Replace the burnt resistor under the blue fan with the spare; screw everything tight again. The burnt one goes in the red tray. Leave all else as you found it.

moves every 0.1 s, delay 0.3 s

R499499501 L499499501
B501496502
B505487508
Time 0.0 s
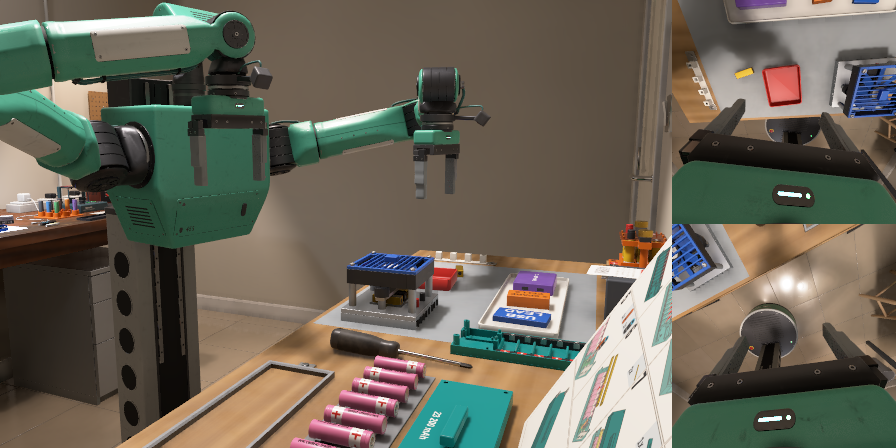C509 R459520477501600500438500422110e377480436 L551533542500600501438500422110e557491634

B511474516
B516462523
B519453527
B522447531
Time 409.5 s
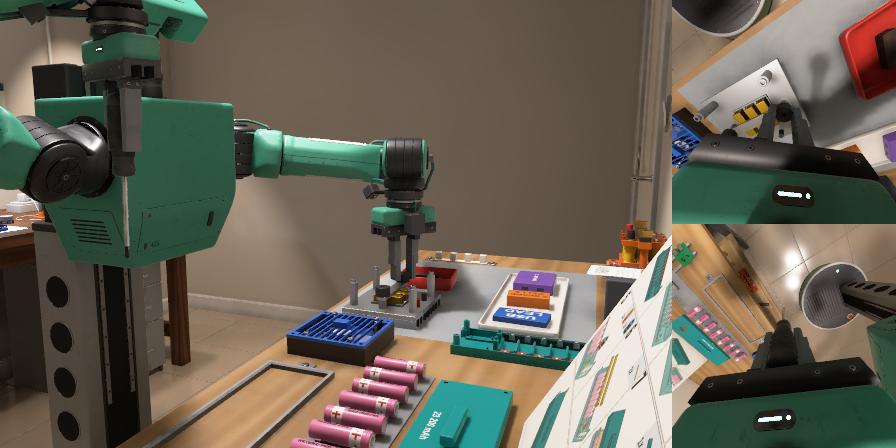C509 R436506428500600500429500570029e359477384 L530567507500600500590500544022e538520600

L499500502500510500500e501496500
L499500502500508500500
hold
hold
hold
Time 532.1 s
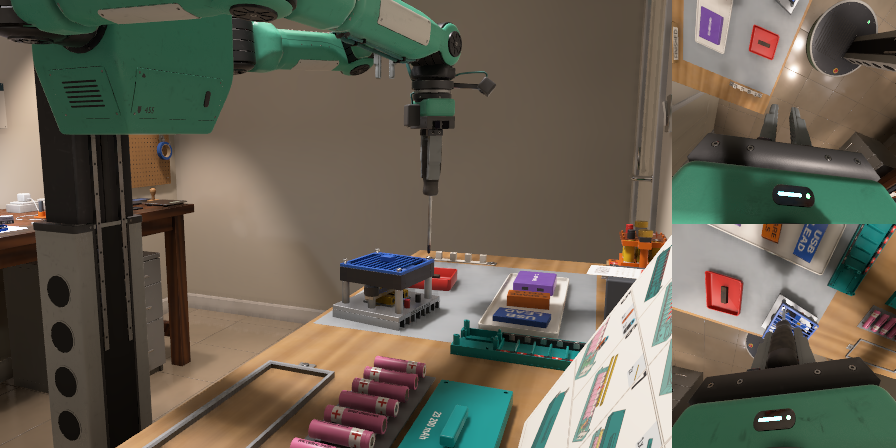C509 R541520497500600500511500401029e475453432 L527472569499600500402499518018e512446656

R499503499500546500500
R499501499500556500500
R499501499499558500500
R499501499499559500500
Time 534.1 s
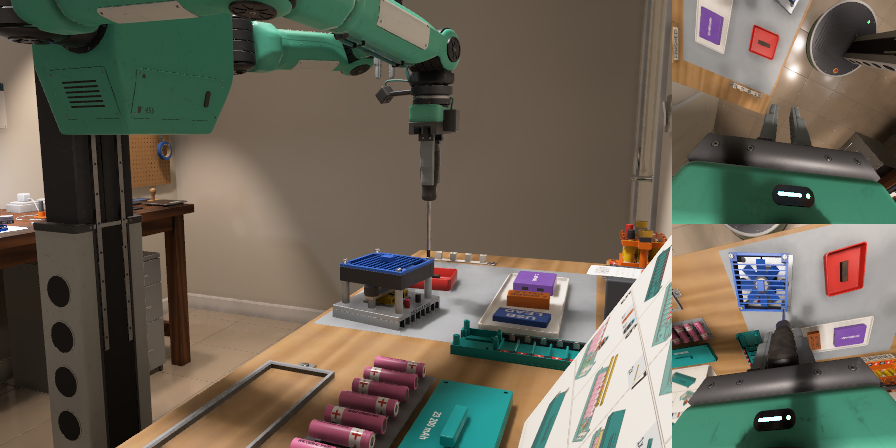C509 R542523497501600500552499586029e475452432 L527472569499600500402499518018e512446656

R497499500500554502500
R497496500500534502500
R498492500500508501500
R498492500500477501500
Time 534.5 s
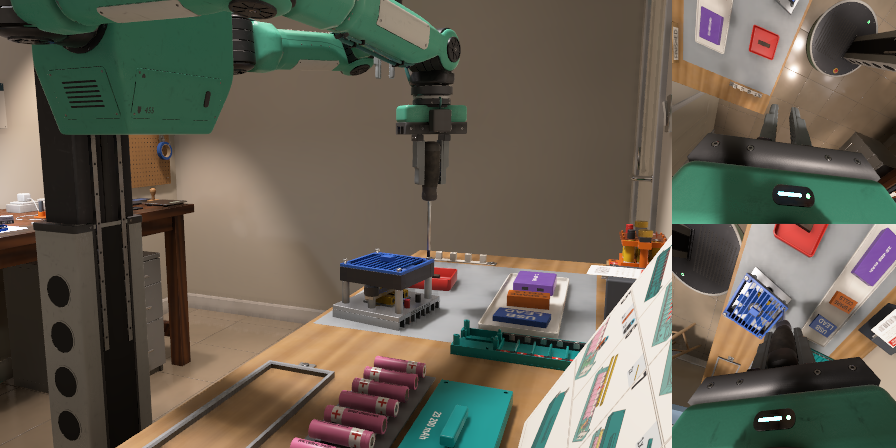C509 R541523496501600500600499505029e475452432 L527472569499600500402499518018e512446656

R498495500500453500500
R498498500501444499500
R499499499501442499500
R499499499501441499500
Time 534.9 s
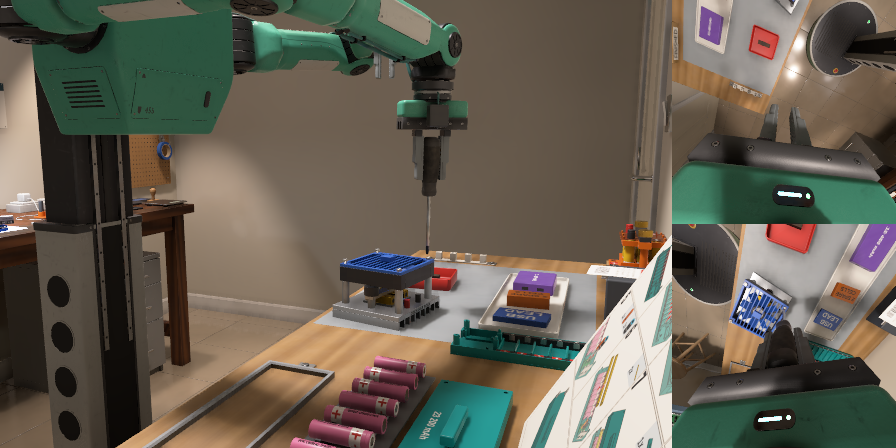C509 R541521497499600500598501521029e475451432 L527472569499600500402499518018e512446656

R499499500500442499500
R499499500500442499500
R499498500501441499500
R499498500501442500500
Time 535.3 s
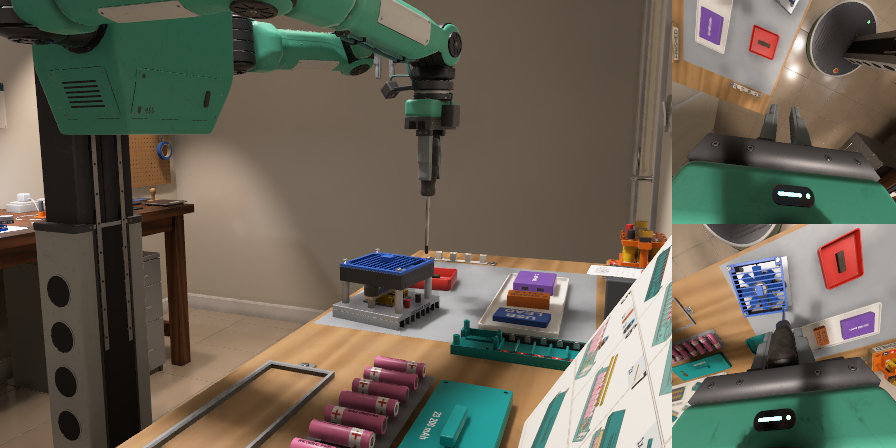C509 R541521497500600500537500593029e475452432 L527472569499600500402499518018e512446656

R498499499500442500500
R498499500501442499500
R498499500501441499500e500499500
R498499499500441499500
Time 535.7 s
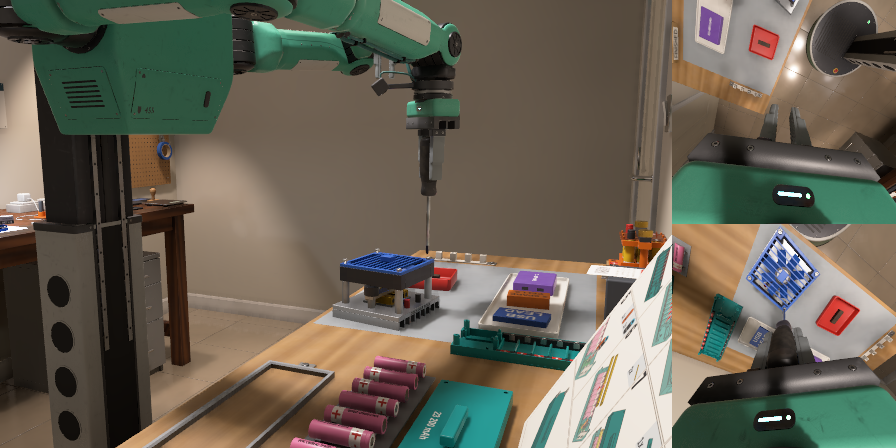C509 R541521497500600499452500588029e475452432 L527472569499600500402499518018e512446656

R499498500500441500500
R499498500501442500500
R498499500501442500500
R498499499501441499500
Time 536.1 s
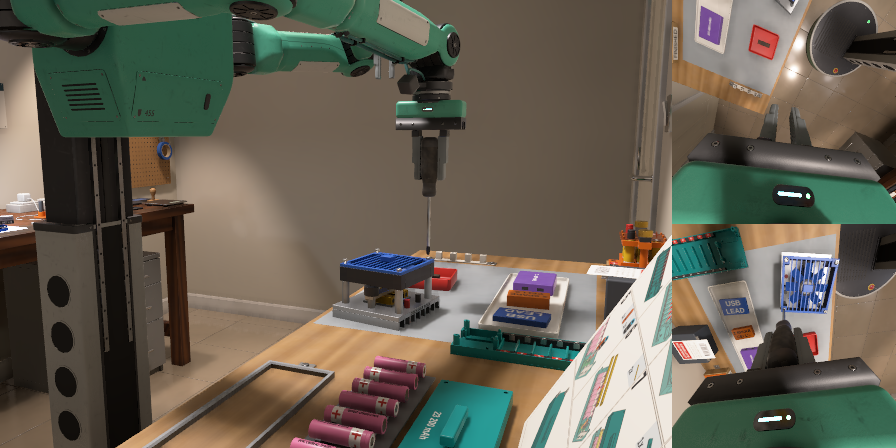C509 R542520497500600499402500518029e475452432 L527472569499600500402499518018e512447656

R498499499500441499500
R498499499500441499500
R498498500500441500500
R498499499500442500500
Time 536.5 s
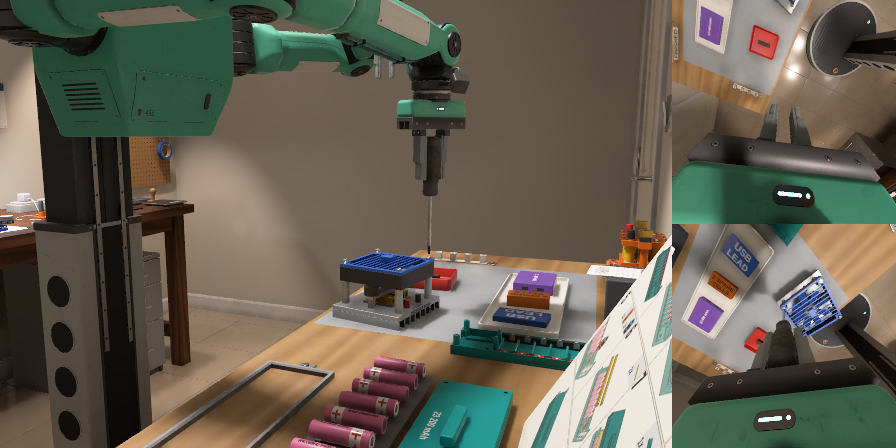C509 R541521497500600500424501435029e475453432 L527472569499600500402499518018e512447656

R498499499501446500500e500499501
R498499499501466500500
R498498499500488499500
R498499500
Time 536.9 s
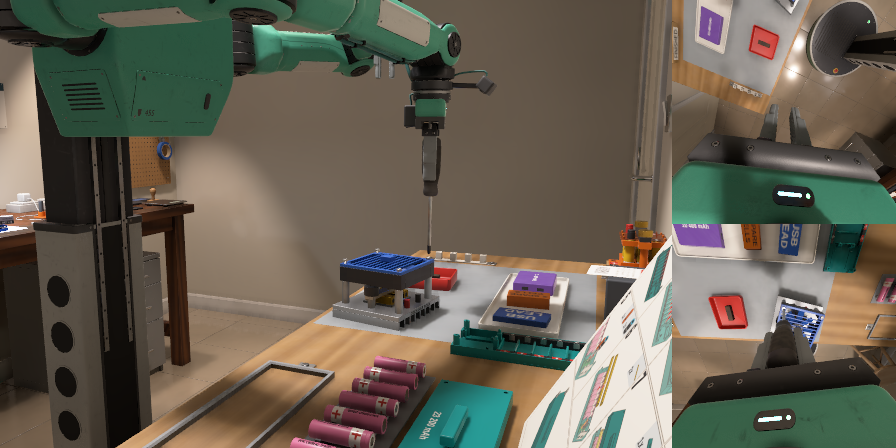C509 R541521497500600500490500401029e475454432 L527472569499600500402499518018e512447656

R499498500500500500500
R499499500
hold
hold
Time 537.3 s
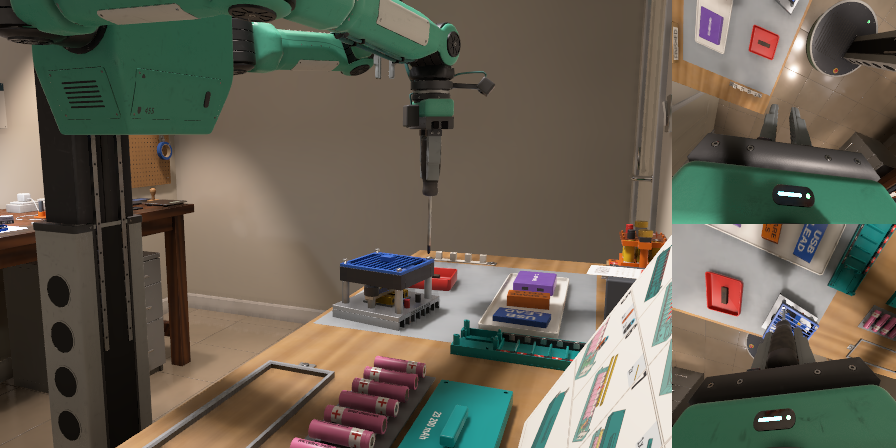C509 R541520497500600500510500401029e475453432 L527472569499600500402499518018e512446656

R498502499
R498505499500504500500
R498505500500523500500
R499503500499545500500
R499501500499555500500
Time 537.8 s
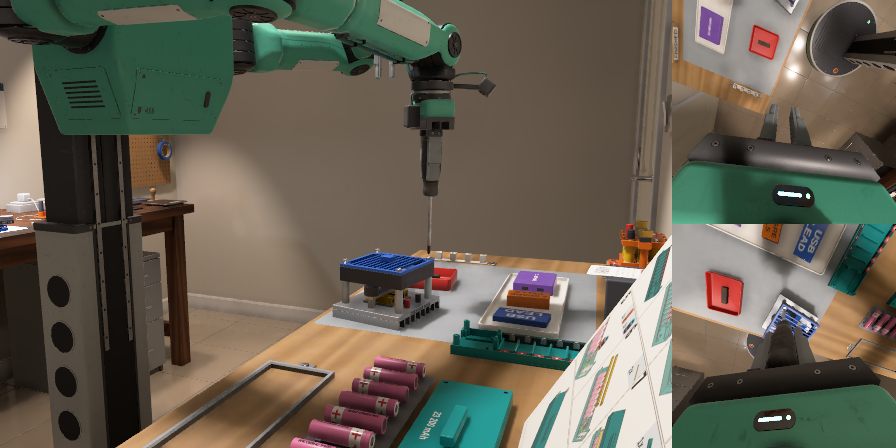C509 R541521497500600500510500401029e475453432 L527472569499600500402499518018e512446656

R499501499499556500500
R499501499499557500500
R499501498499557500500
R499501498499557500500
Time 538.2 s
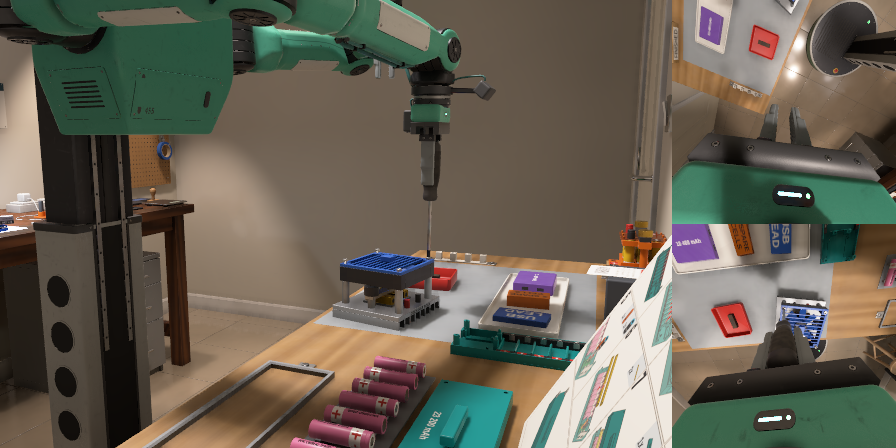C509 R541523497500600500446500416029e475454432 L527472570499600500402499518018e512446656

R498501498499557500500
R498501498499557500500
R498501498499557501500
R498502498499557501500
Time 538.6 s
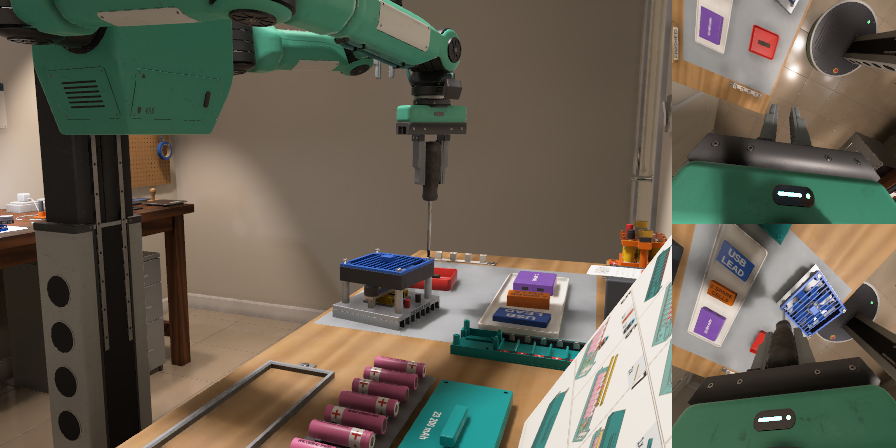C509 R541523497500600501403500475029e475454432 L527472569499600500402499518018e512446656

R498502498498557501500
R498502498499557502500
R498502498499557502500
R497502499499557502500
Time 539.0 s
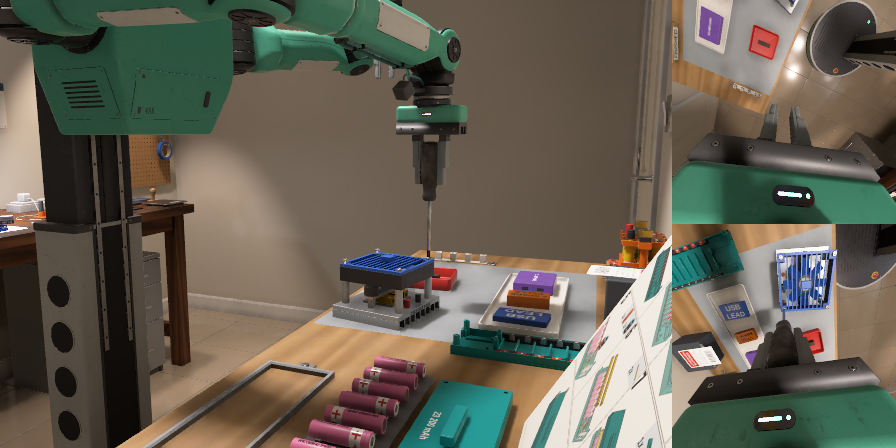C509 R542523497501600501418500557029e475454432 L527472569499600500402499518018e512446656

R497502499499557501500
R496502499499555501500
R497502499499553502500
R497502499500553502500
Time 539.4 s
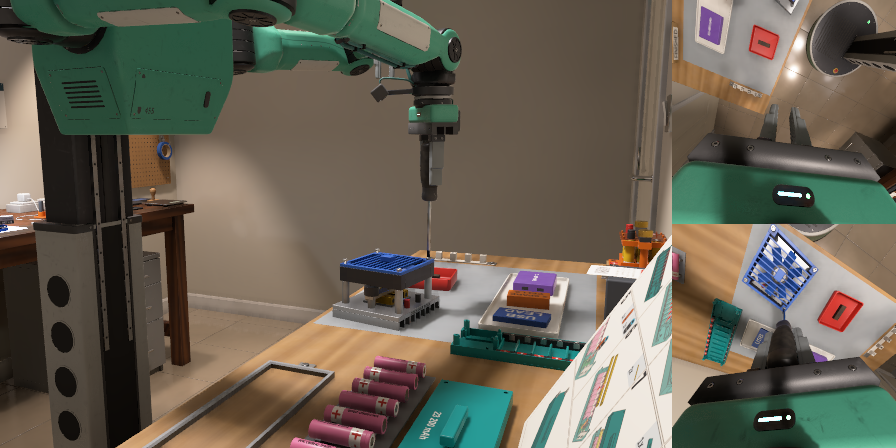C509 R542523497501600500490500599029e475454432 L527472569499600500402499518018e512446656

R497502499500553502500
R497502500500548502500e502499504
R497502500500540501500
R497502500500525501500
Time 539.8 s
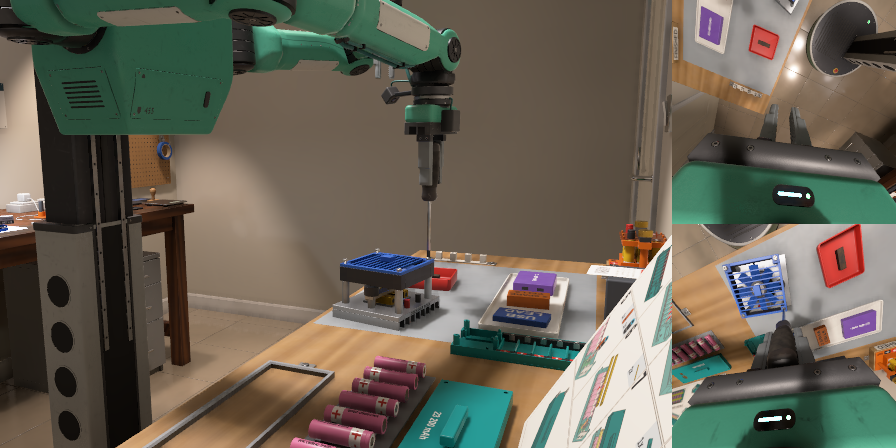C509 R542523497501600500565500576029e475454432 L527472569499600500402499518018e512446656

hold
hold
hold
R497502500500513501500
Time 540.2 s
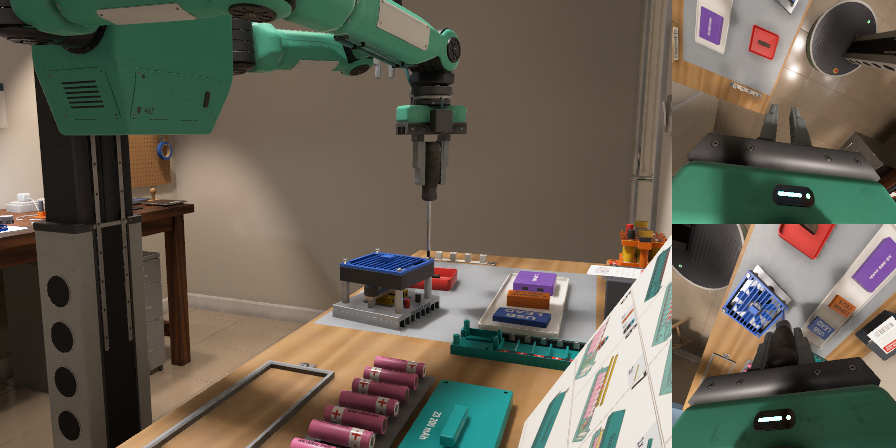C509 R542523497501600500596500529029e475453432 L527472569499600500402499518018e512446656

R497502500500524501500
R497502500500518501500
hold
hold
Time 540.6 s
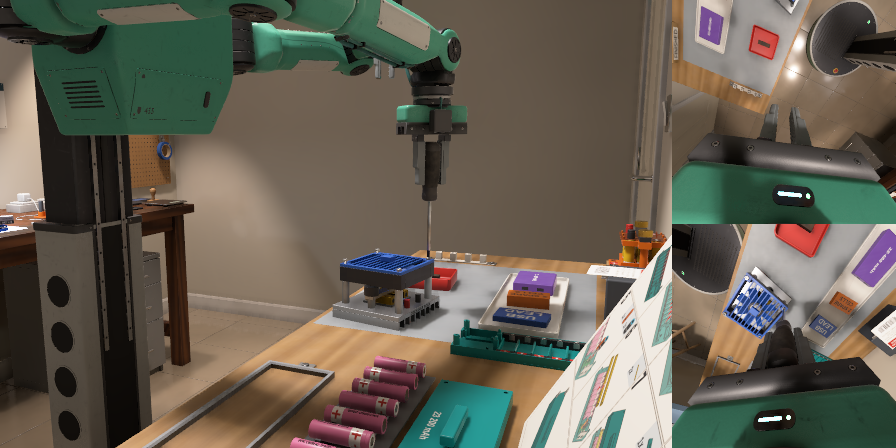C509 R542523497500600500598500522029e475453432 L527472569499600500402499518018e512446656

R498497500
R497492500501499501500
R495491501501487501500
R493493503501472500500
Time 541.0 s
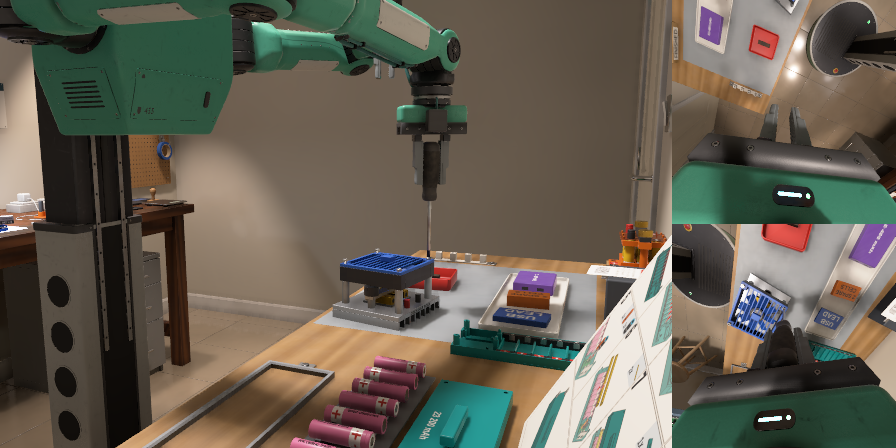C509 R541523497500600499600500507029e475453432 L527472569499600500402499518018e512446656

R492497505500459499500
R491498505500452499500
R491498505500447500500
R491497505501443500500
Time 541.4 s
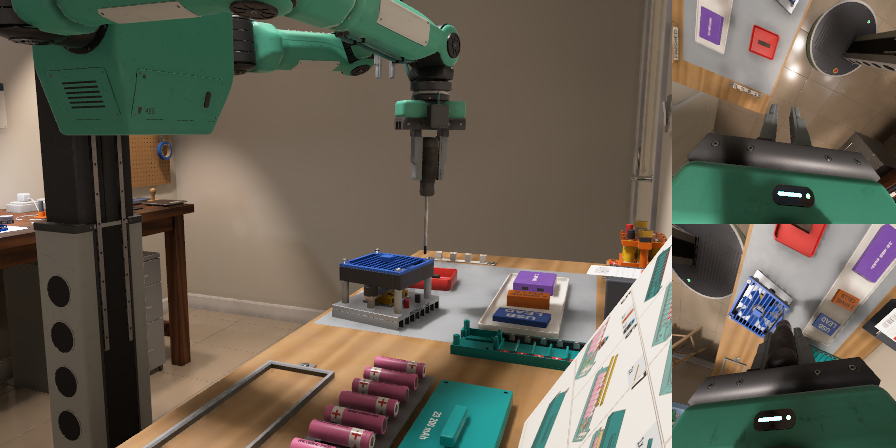C509 R540520498499600500594500535029e475452432 L527472569499600500402499518018e512446656

R490497506501442499500
R489497506501442499500
R489497506501442500500
R490497506500441500500
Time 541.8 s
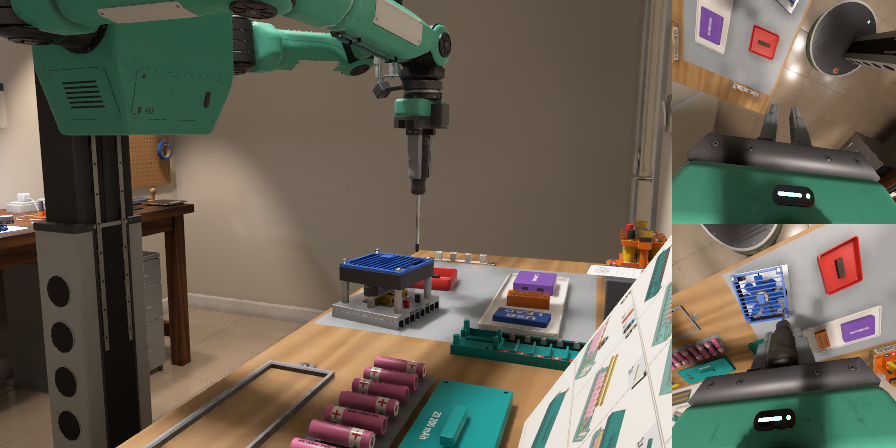C509 R537520500499600500548501588029e475452432 L527472569499600500402499518018e512446656

R490498506500441499500
R490498506501441499500
R489497506501442500500
R489497506501442500500
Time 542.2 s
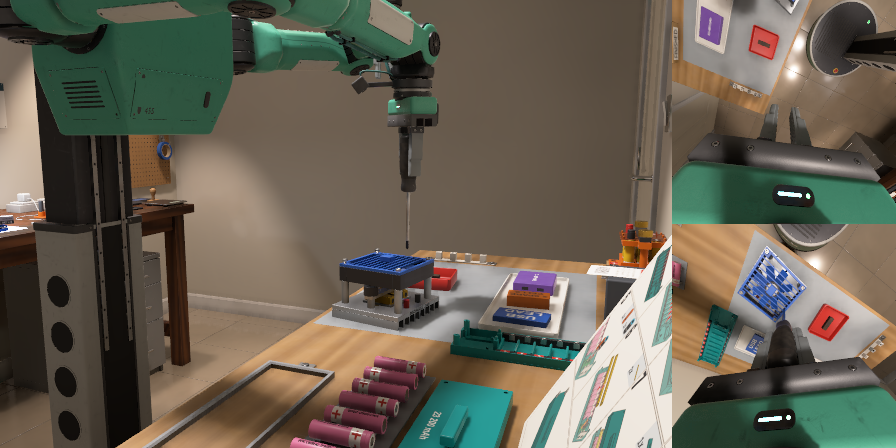C509 R533519503500600500463500593029e475452431 L527472569499600500402499518018e512446656

R490497506501442500500
R490497506500442500500e501496502
R490497506500441499500
R489497506501441499500
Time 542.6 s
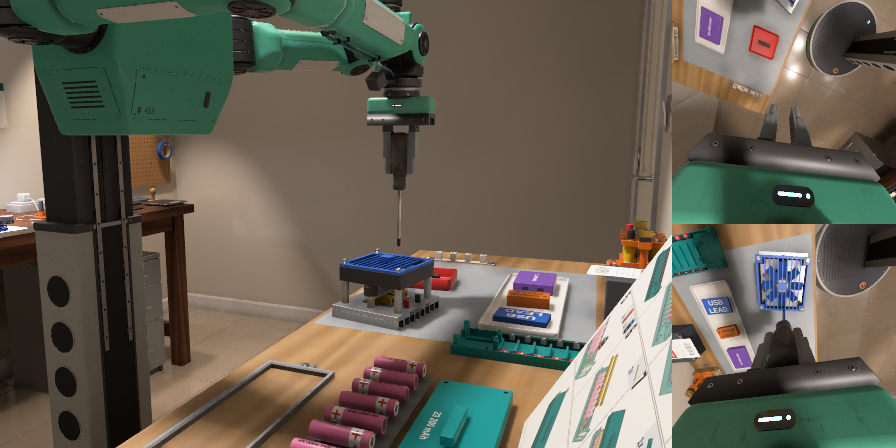C509 R529519506500600500402500519029e475452431 L527472569499600500402499518018e512446656

R489498506501441500500
R490498506500442500500
R490498506500445500500
R491497505501448500500
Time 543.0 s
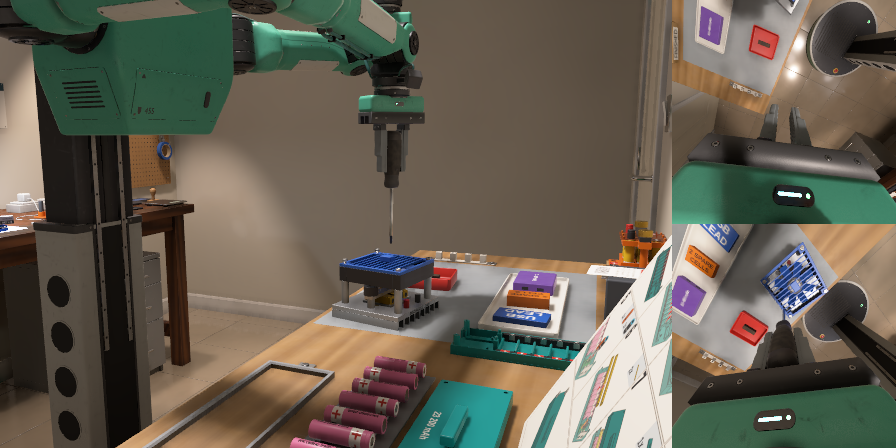C509 R525518509501600500416501445029e475451431 L527472569499600500402499518018e512446656

R492497504501456500500
R493498503500464500500
R495498502500479499500
hold
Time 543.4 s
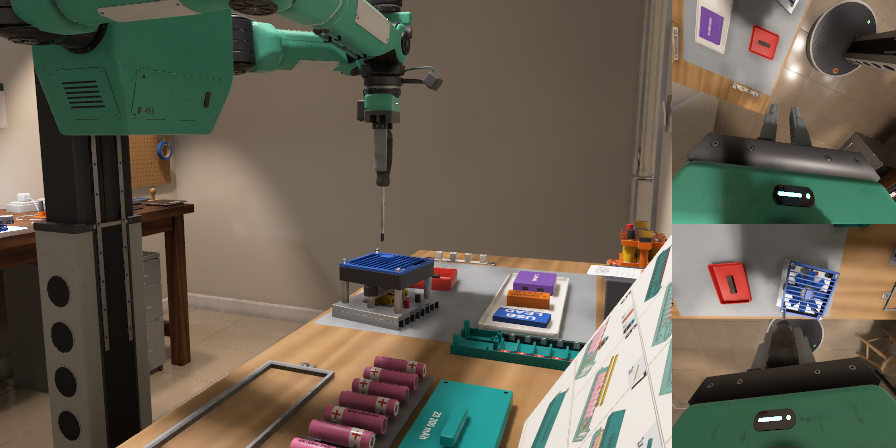C509 R522517512500600501493501400029e475451432 L527472569499600500402499518018e512446656

R499499500500499500500
hold
hold
hold
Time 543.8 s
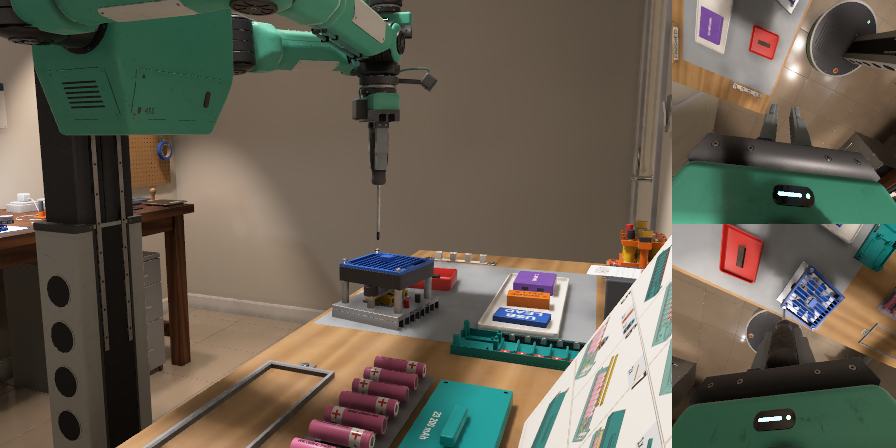C509 R520517513500600500519500402029e475451432 L527472569499600500402499518018e512446656

hold
R498500499500509500500
R498502499500520500500
R498504499500529500500
R498505499500533500500
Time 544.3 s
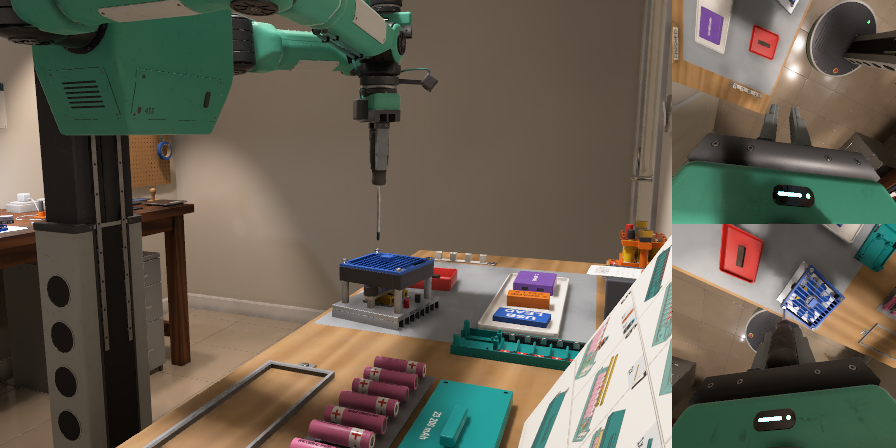C509 R520517513500600500514500401029e475451432 L527472569499600500402499518018e512446656

R498504499500530500500
R498503500500524500500
R498503500500513499500
R498504499500508499500
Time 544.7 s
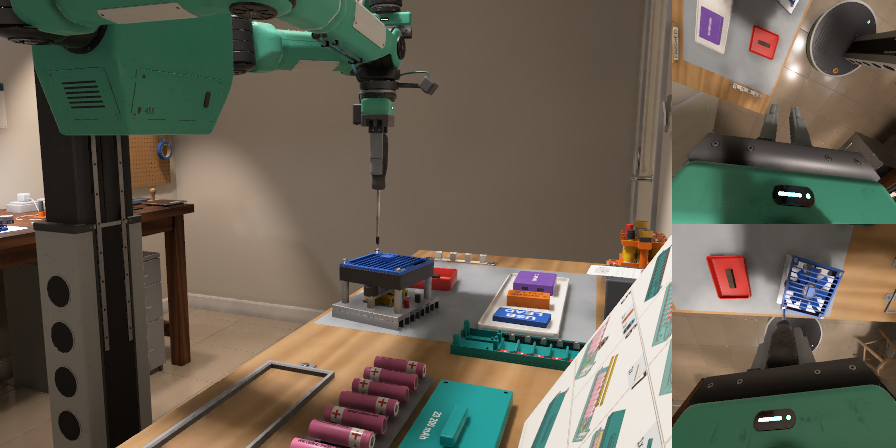C509 R520519512500600500474500403029e475452432 L527472569499600500402499518018e512446656

R498504499499523500500
R498503500499542501500
R499502499499551500500
R499502498499553500500e501499502
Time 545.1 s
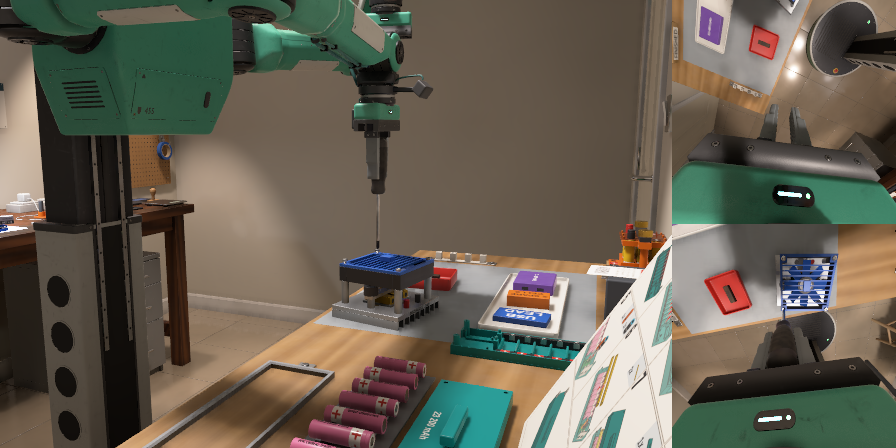C509 R520521513500600501445501416029e475454432 L527472569499600500402499518018e512446656

R499502498499554501500
R498502498499553501500
R498502498499553500500
R498502498498554501500
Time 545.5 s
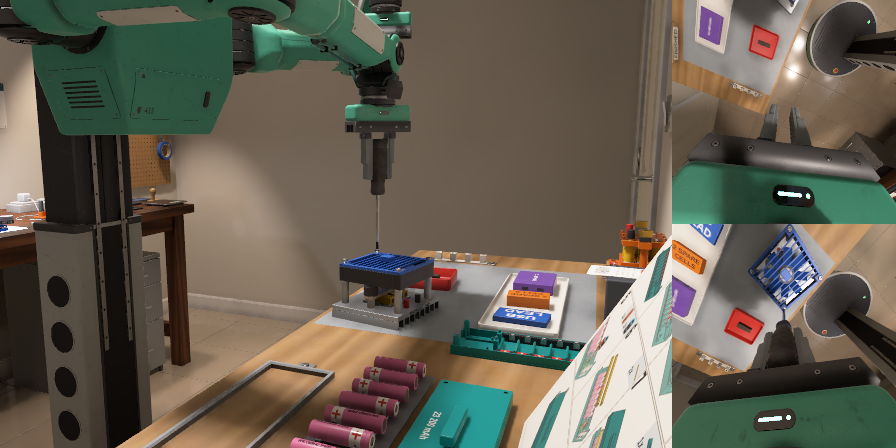C509 R520522513500600501405501470029e475454432 L527472569499600500402499518018e512446656

R498502499498554501500
R498502499498553501500
R497502498499553501500
R497501498499553501500
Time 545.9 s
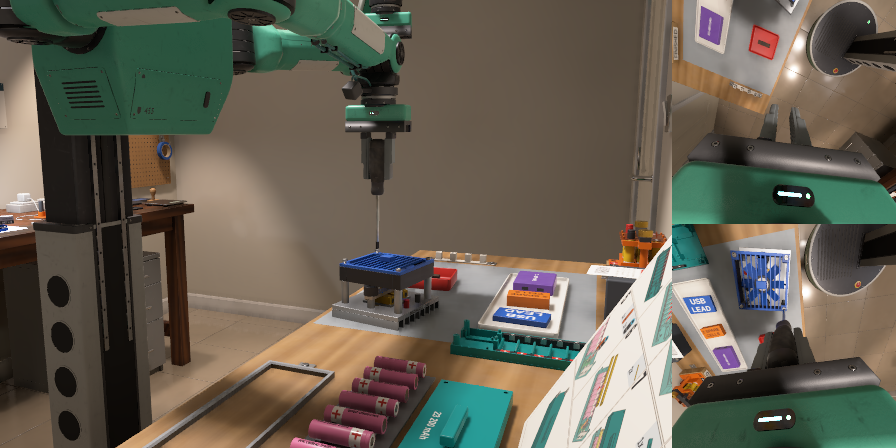C509 R520522513501600500418500557029e475454432 L527472569499600500402499518018e512446656

R497501498499554501500
R497501499499553502500
R497501499499553502500
R497501499499554502500
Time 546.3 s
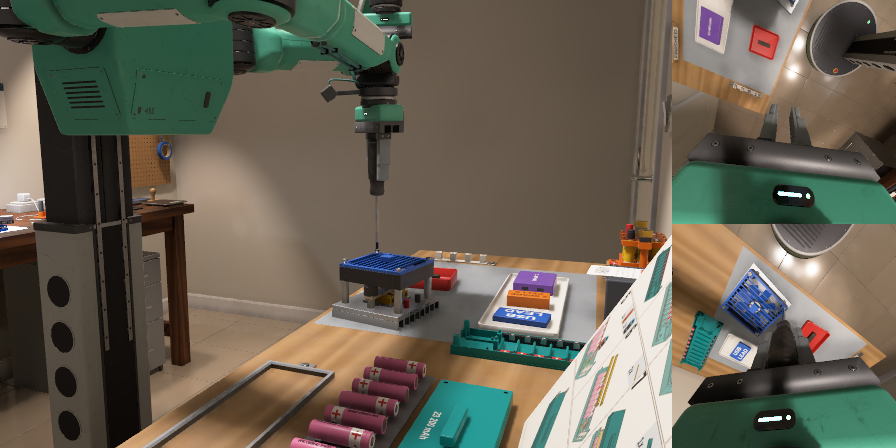C509 R520522513501600500475500597029e475455432 L527472569499600500402499518018e512446656

R497501499500553502500
R497501499500553502500
R497501499500554502500
R497501500500550501500
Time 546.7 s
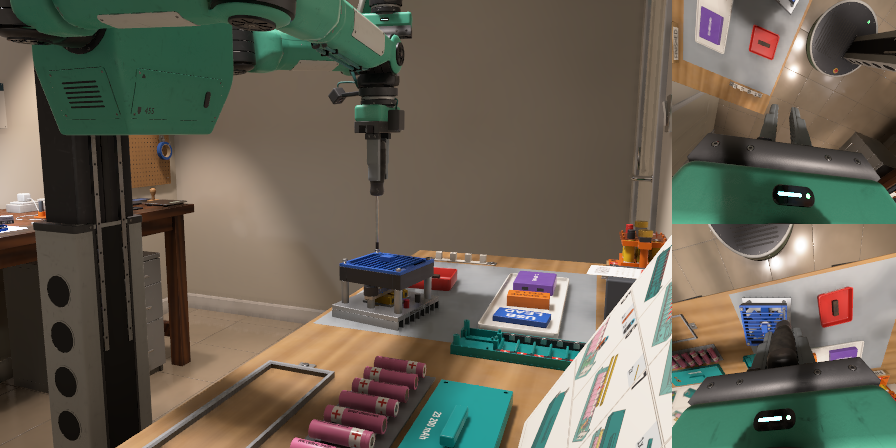C509 R520522512501600500560500580029e475456432 L527472569499600500402499518018e512446656

R497501500500531501500
R498501500500511501500
hold
hold
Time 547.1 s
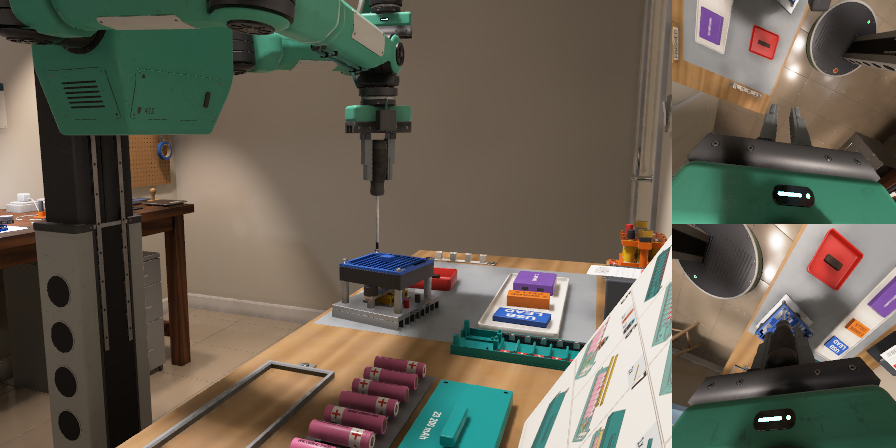C509 R520522512501600500596499527029e475457431 L527472569499600500402499518018e512446656

R497496500
R497492500500495501500
R498492500500475501500
R499496499501454500500
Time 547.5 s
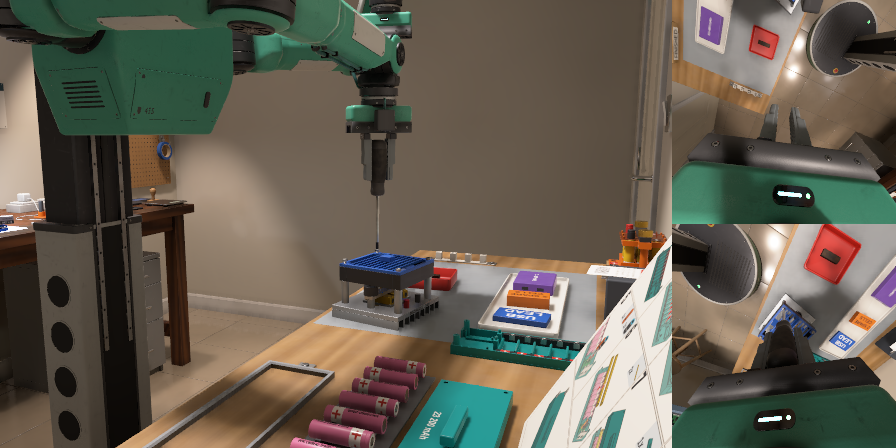C509 R520522512500600500597500523029e475457432 L527472569499600500402499518018e512446656

R499499499501444499500
R499499499501442499500
R498499500500442499500
R498499500500442499500
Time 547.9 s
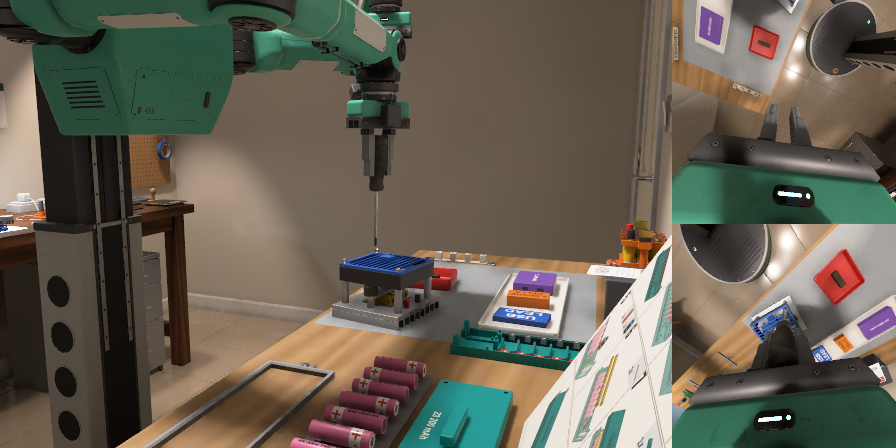C509 R520520512499600500568500573029e475456432 L527472569499600500402499518018e512446656

R499499500501442500500
R499498500501441500500
R498499500501441499500
R498499499501441499500
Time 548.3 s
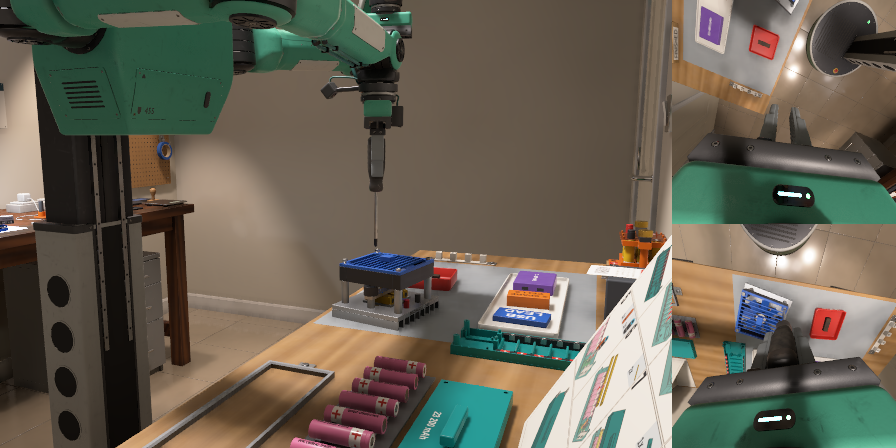C509 R520520512500600500488500599029e475455432 L527472569499600500402499518018e512446656

R498499499500442500500
R499499500500441500500e501496502
R499499500501441500500
R498498500501442500500
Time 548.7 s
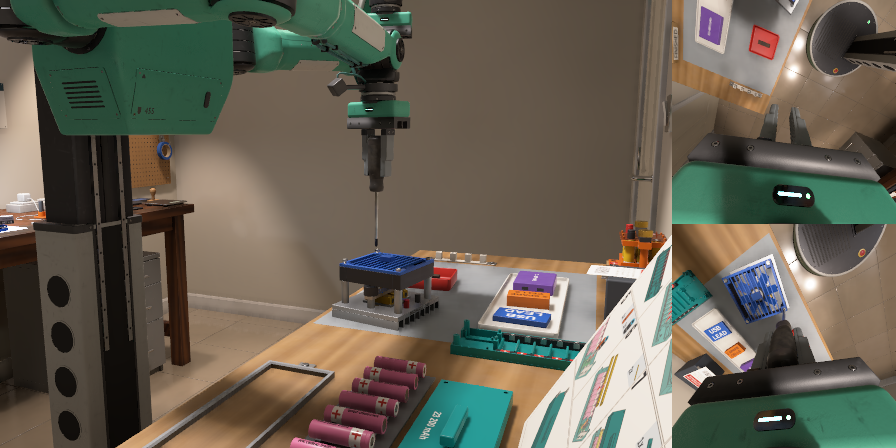C509 R520520512500600500422500562029e475454432 L527472569499600500402499518018e512446656

R498499499501442499500
R498499499501441499500
R498499500500442500500
R498499500500441500500
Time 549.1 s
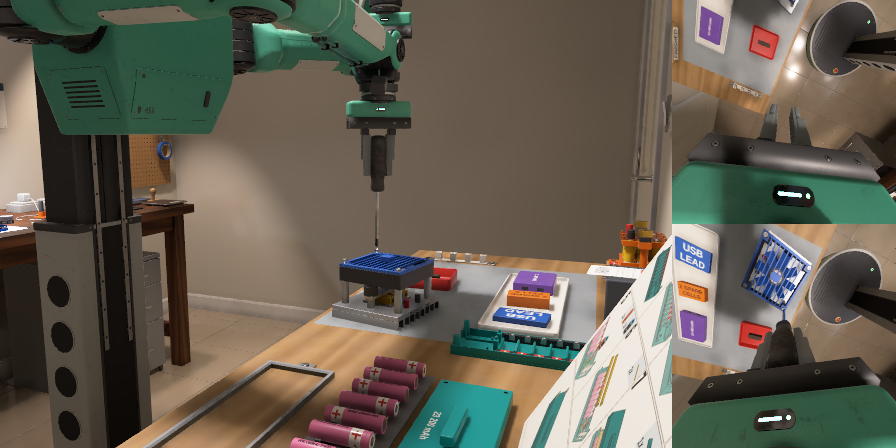C509 R520520513500600500402500478029e475453432 L527472569499600500402499518018e512446656

R498499500501441500500
R498499499501442499500
R499498499501442499500
R499498499500445500500
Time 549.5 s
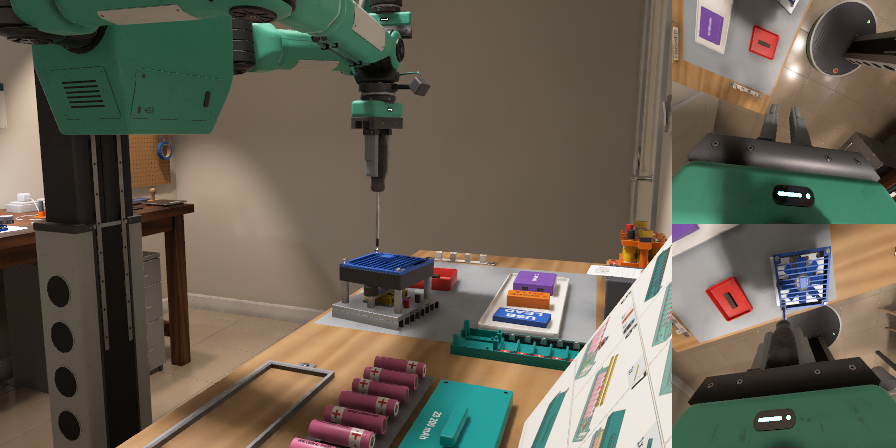C509 R520520513500600500465500406029e475453432 L527472569499600500402499518018e512446656

R498499499500465500500
hold
hold
hold
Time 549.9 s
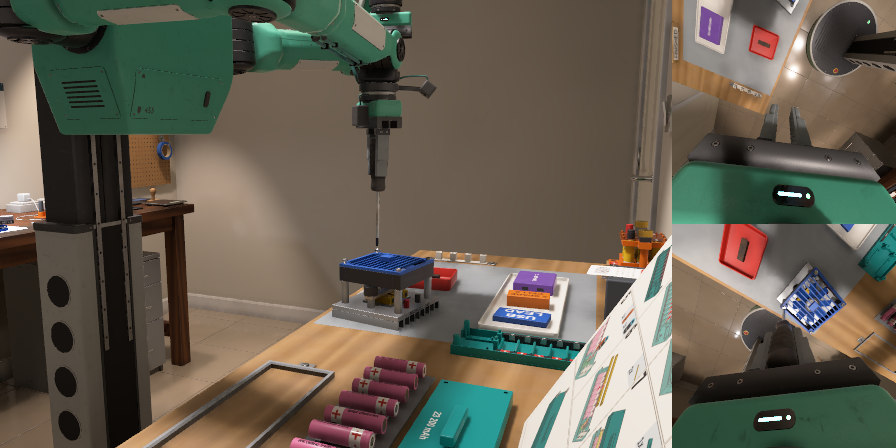C509 R520520512500600500534500406029e475453432 L527472569499600500402499518018e512446656

R499502499
R499505499500504500500
R499505500500524500500
R499503500499546500500
R498501500499556500500
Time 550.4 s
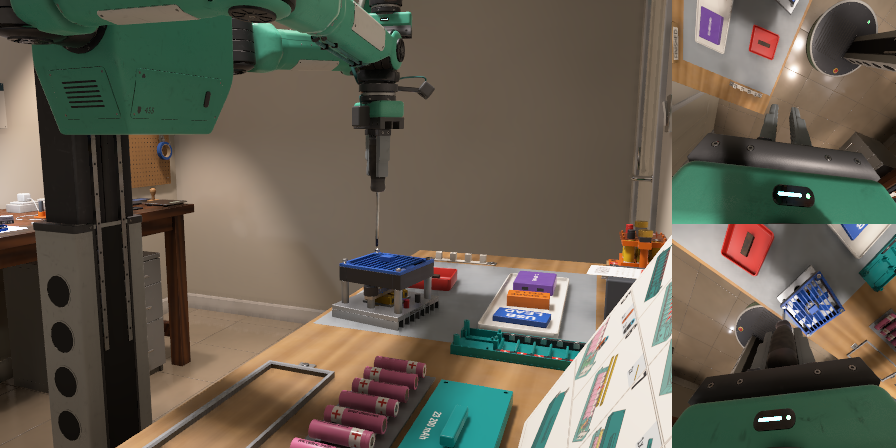C509 R520521512500600500538500407029e475453432 L527472569499600500402499518018e512446656

R498501499499558500500
R499501499499559500500e501499502
R499501499499559500500
R499501498499558500500
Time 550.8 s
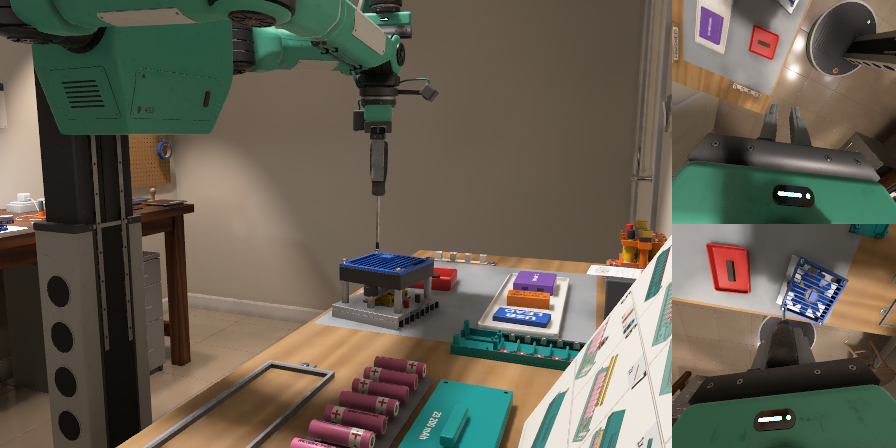C509 R520522513500600500481500402029e475454432 L527472569499600500402499518018e512446656

R499501498499558500500
R498501498499559500500
R498501498499559500500
R498501498499559501500
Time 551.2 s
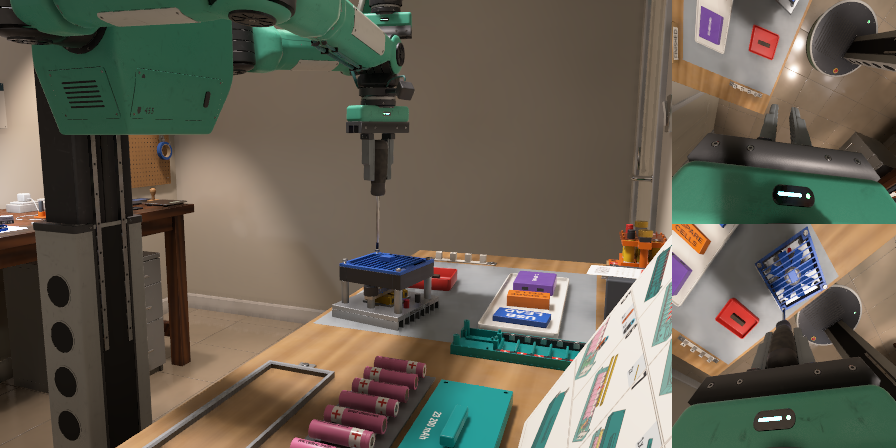C509 R520522513500600501407500462029e475455432 L527472570499600500402499518018e512446656

R499501498498559501500
R498501498498559501500
R498501498499558501500
R498501498499559501500
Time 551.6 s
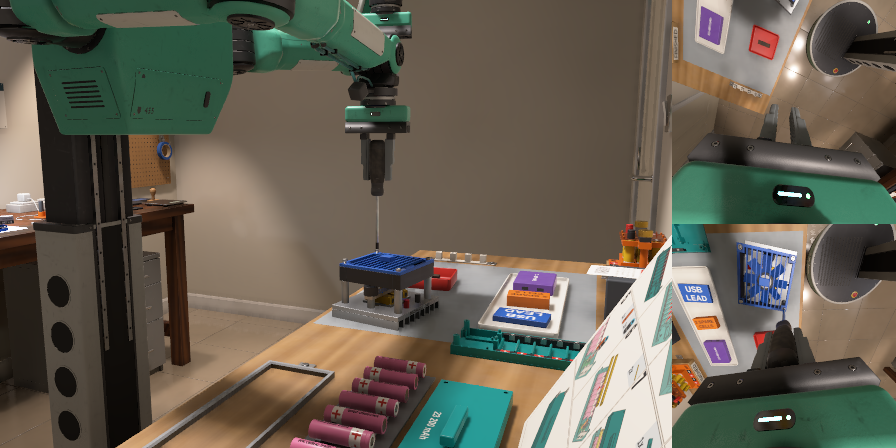C509 R520522513501600501407500538029e475455431 L527472569499600500402499518018e512446656

R498501498499559502500
R497501499499559502500
R497501499499558501500
R497501499499558501500
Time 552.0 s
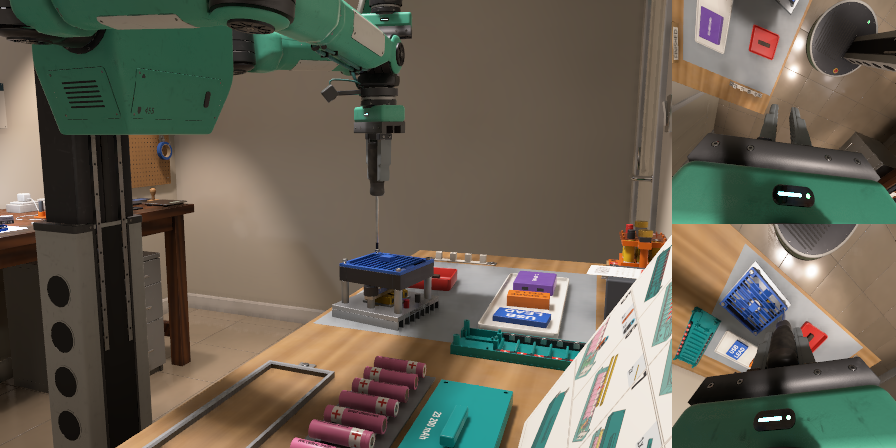C509 R520522512501600501471500596029e475457431 L527472569499600500402499518018e512446656

R497501499499559502500
R497501499500559502500
R497500499500555501500
R497496499500534501500
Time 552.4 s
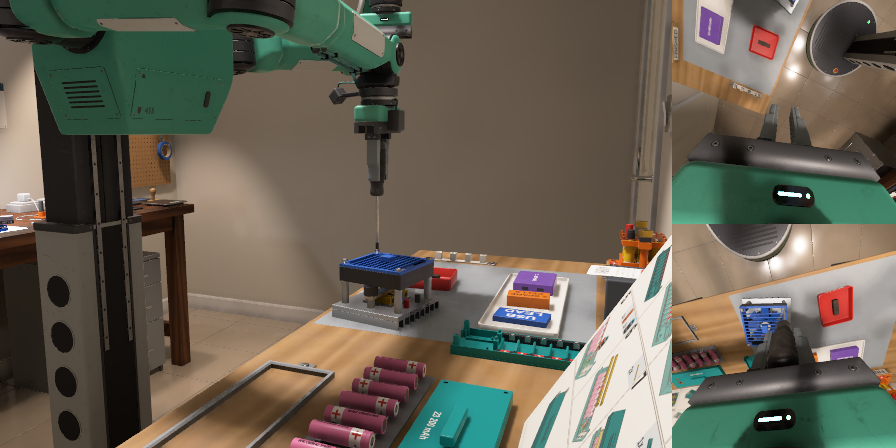C509 R520522512501600500564499577029e475458431 L527472569499600500402499518018e512446656

R498492500500508501500
R498493500500478501500
R499496500500454500500
R499498499500443499500
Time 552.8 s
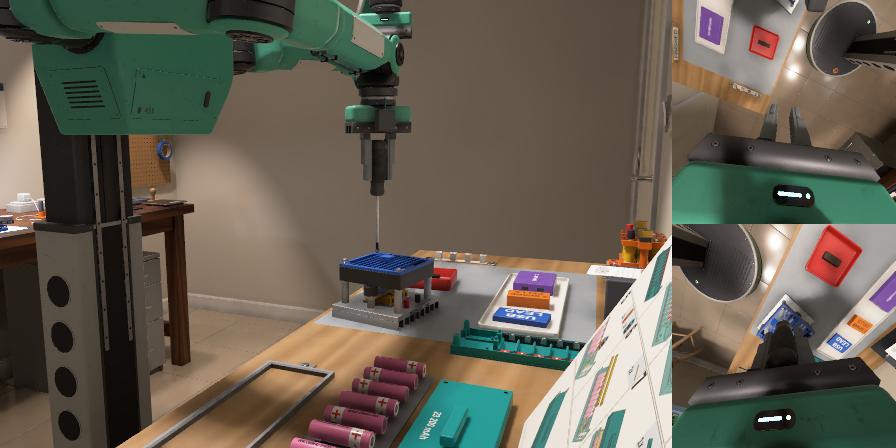C509 R520521512500600500597500525029e475459431 L527472569499600500402499518018e512446656

R499499499501441499500
R498499499501442500500
R498499500501442500500
R499499500501441499500
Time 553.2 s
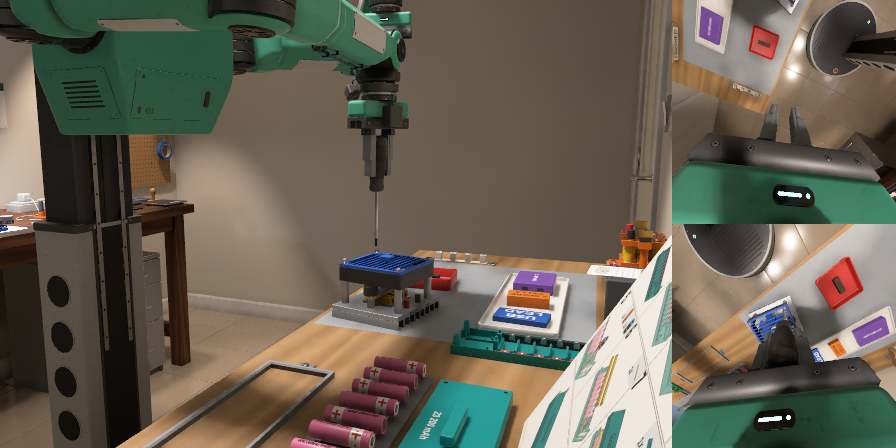C509 R520520512500600500560501580029e475457432 L527472569499600500402499518018e512446656

R499499500501442499500
R499498500500442499500
R498499500500442499500
R498499500501441500500
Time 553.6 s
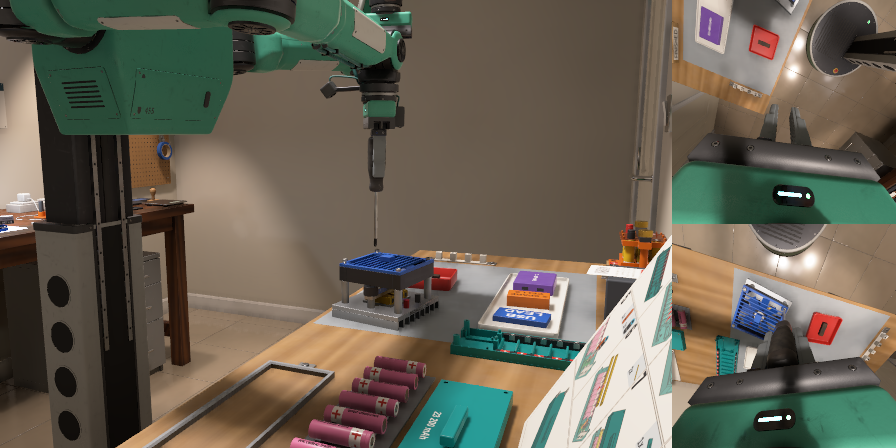C509 R520520512500600500487500599029e475457432 L527472569499600500402499518018e512446656

R498499499501441500500
R499499499501441499500
R498499499500441499500
R498498499500442500500
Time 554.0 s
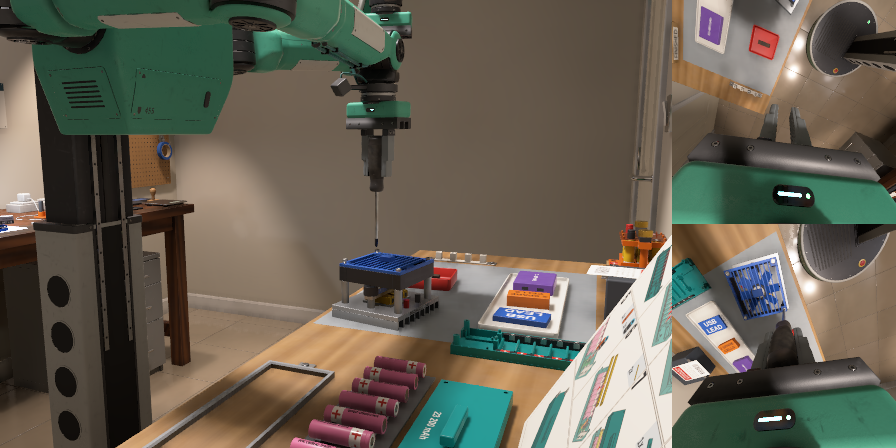C509 R520520512500600500410500544029e475455432 L527472569499600500402499518018e512446656

R498498500501441500500
R499499500501441500500
R498499500500441499500
R498499500500442499500
